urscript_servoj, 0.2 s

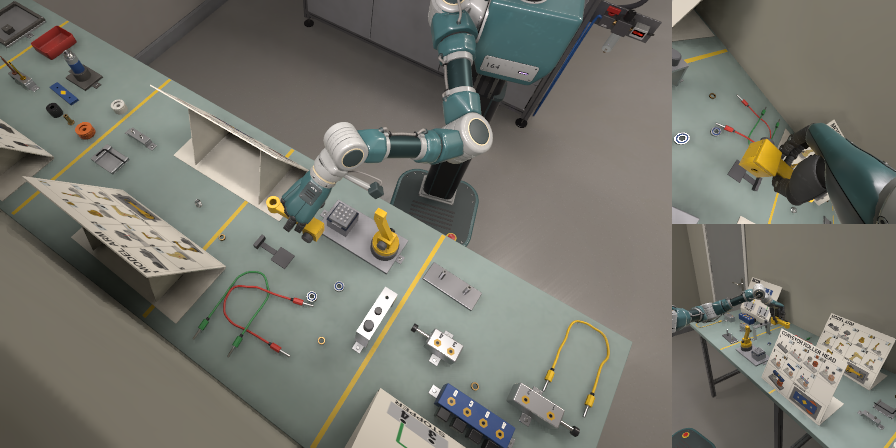R joints 70 -24 56 86 -58 -73 -42, 653 -343 240, -7 -30 -95, 96 -27 1, 17, tips 14 30 124, 23 61 126, 6 62 125, -10 43 56, -22 42 51. Torso joints 761. Base. Camera 1037 -130 1076, -43 -14 -89, -33 94 0
servoj([1.2274, -0.4136, 0.9836, 1.5033, -1.0154, -1.2729, -0.7415])
rq_move(210)
set_thumb([0.014, 0.030, 0.124])
set_index([0.023, 0.061, 0.126])
set_middle([0.006, 0.062, 0.125])
set_ring([-0.010, 0.043, 0.056])
set_little([-0.022, 0.042, 0.051])
set_torso([0.761])
set_base([0.000, 0.000, 0.0000])

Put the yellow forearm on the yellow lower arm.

servoj([1.1042, -0.4246, 0.7563, 1.6448, -0.9484, -1.4565, -0.6917])
rq_move(248)
set_thumb([0.015, 0.046, 0.119])
set_index([0.022, 0.053, 0.122])
set_middle([0.006, 0.055, 0.123])
set_little([-0.021, 0.041, 0.052])
set_base([0.000, 0.000, 0.0002])
